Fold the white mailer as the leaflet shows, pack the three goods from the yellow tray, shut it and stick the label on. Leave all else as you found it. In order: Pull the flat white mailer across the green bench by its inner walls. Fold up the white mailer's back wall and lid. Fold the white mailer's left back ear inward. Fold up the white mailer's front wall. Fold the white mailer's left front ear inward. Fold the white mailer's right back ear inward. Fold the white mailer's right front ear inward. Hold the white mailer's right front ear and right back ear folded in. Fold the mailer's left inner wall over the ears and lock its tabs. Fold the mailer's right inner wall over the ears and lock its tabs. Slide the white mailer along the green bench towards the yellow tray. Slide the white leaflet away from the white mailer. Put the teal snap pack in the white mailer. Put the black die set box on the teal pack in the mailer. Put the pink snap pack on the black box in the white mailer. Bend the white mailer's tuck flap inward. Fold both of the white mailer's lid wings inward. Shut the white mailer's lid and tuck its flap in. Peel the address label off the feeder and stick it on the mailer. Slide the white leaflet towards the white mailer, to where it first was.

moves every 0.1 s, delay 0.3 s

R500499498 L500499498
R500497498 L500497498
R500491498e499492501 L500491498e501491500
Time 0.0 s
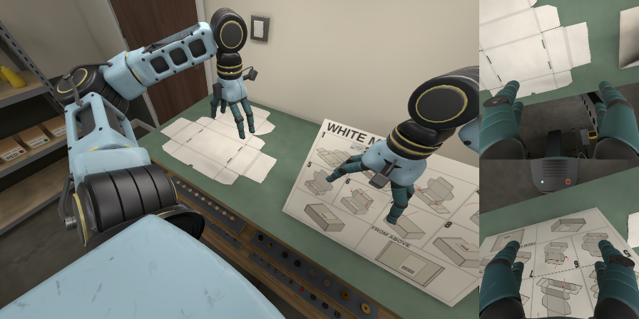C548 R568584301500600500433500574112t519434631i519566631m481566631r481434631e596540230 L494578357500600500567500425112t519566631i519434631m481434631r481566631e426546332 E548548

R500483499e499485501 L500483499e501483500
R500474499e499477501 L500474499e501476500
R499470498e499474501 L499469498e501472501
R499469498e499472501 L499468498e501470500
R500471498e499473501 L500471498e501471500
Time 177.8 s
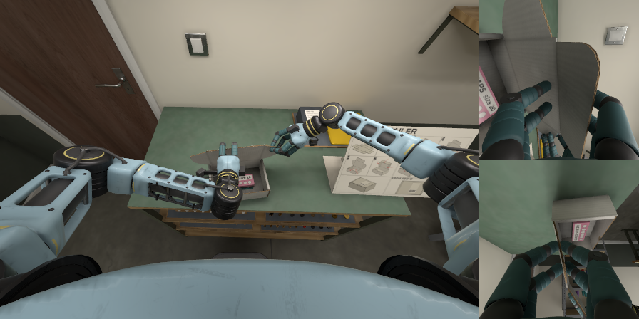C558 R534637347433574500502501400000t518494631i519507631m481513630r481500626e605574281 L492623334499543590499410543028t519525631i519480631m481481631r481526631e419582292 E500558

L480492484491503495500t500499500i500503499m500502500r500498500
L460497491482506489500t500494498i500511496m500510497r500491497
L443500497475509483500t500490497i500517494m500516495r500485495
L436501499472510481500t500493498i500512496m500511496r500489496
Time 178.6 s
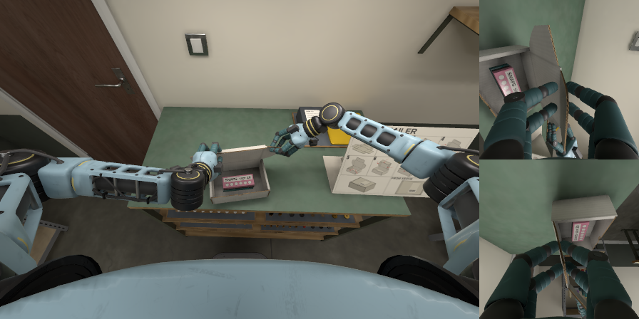C558 R534637347433574499502501400000t518494631i519507631m481514630r481500626e604574281 L480619327511563577493423563010t518516629i519490628m481490628r481518629e394571281 E500558

L459502526470509476500r500506502
L463504533470509476500m500494501
L474510541472509477500
L487515546475509479500
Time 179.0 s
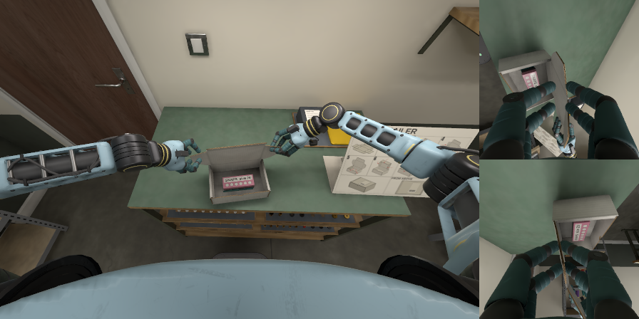C558 R534637347433574500501501400000t518494631i519507631m481513630r481500626e605574281 L461622328538582544489457590019t518519630i519484630m481484630r481520631e379558263 E500558

L498513536483507484500e529517544
Le520511528
L502502506
hold
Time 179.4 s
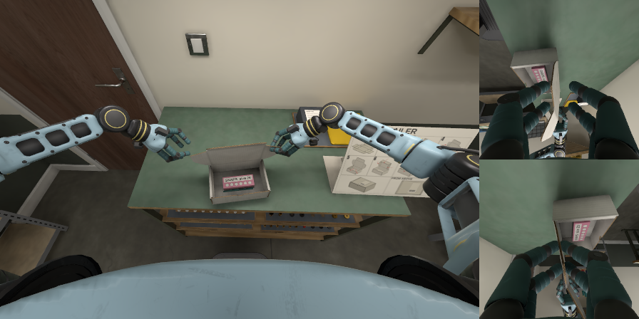C558 R534637347433574500501501400000t518494631i519507631m481513630r481500626e605574281 L451626340560579512492491599028t518522631i519478631m481478631r481522631e382559269 E500558

hold
R500500499
hold
Rt500520489i500472483m500476487r500518489 L501501496502498500500
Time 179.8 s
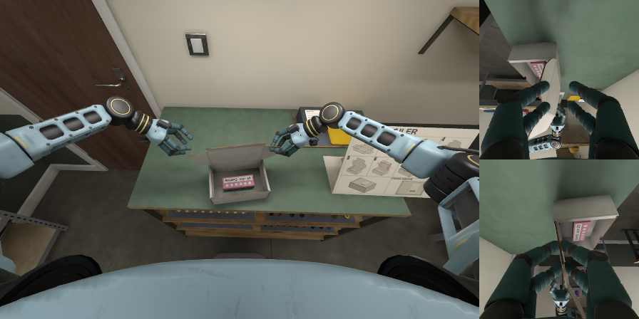C558 R534637346433574499501501400000t518494631i519507631m481513630r481500626e605574281 L452628344567574503496500600028t518522631i519478631m481478631r481522631e387562275 E500558

Rt500520488i500471482m500475486r500519488 L502502488505495501500
L503503480508492501500
Rt500520488i500471481 L504503475510490501500
L505504474510490500500
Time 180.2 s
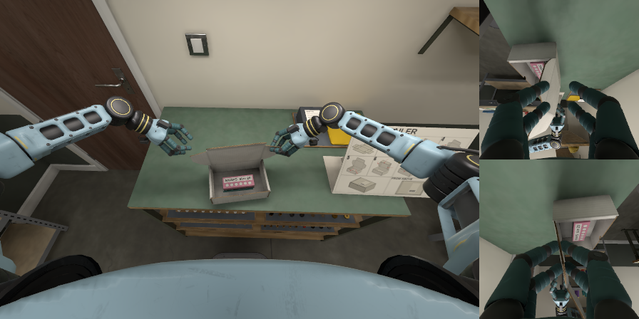C558 R534637347433574499501501400000t518494631i519507631m481513630r481500626e605574281 L452628344567574504495499600028t518522631i519478631m481478631r481522631e387562275 E500558

L506506476509491500500
L509508482508493499500
L512512492
L516515499
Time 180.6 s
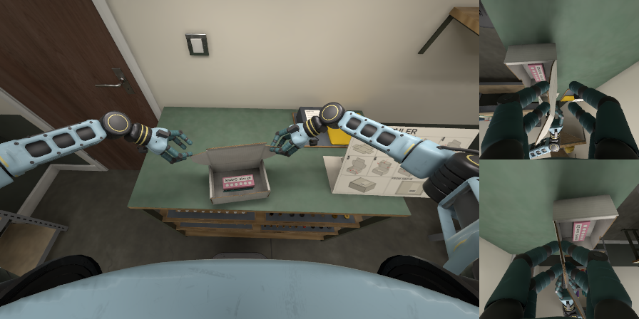C558 R534637347433574499501500400000t518495630i519507631m481513630r481500626e605574281 L452629339565574516486491599028t518522631i519478631m481478631r481522631e381560266 E500558

L517518504
L515516505500499500500t500496500i500505500m500505500r500495500
L510511503
Lt500496500i500505500m500505500r500495500
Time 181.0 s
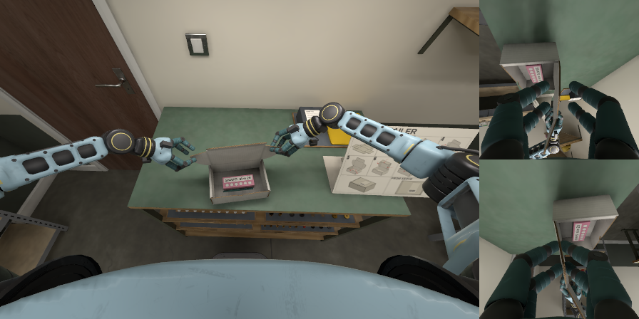C558 R534637347433574499501501400000t518495630i519507631m481513630r481500626e605574281 L456633335564572527479483596028t518522631i519478631m481478631r481522631e380561264 E500558

Lt500496500i500505500m500505500r500495500
Lt500496500i500505500m500505500r500495500
Lt500496500i500505500m500505500r500495500
Lt500496500i500505500m500505500r500495500
